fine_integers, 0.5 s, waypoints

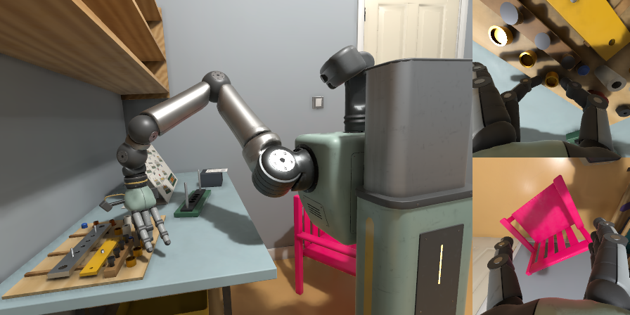R 485 -429 134, 0 0 -100, 0 100 0, 126, tips 0 -75 145, 23 74 147, 0 74 147, -23 74 147. L 182 590 30, -6 -3 -100, 90 44 -6, 29, tips 0 24 144, 23 -100 131, 0 -22 147, -23 -100 131. Base. Camera -491 492 338, 95 -26 -15, -27 -96 -6
48527,-42939,13401,0,-31396,-18,12610,0,-7531,14509,2303,7363,14674,0,7363,14674,-2303,7363,14674,18171,59038,2980,-16413,-26376,795,2905,0,2431,14447,2303,-10016,13139,0,-2244,14654,-2303,-10010,13145,0,0,0

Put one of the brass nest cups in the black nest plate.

48533,-42955,13390,0,-31405,-19,12610,0,-7528,14510,2303,7360,14675,0,7360,14675,-2303,7360,14675,18197,59007,2968,-16515,-26298,802,510,0,2163,14448,2303,-10310,12860,0,-1708,14577,-2303,-10307,12862,1,-1,0
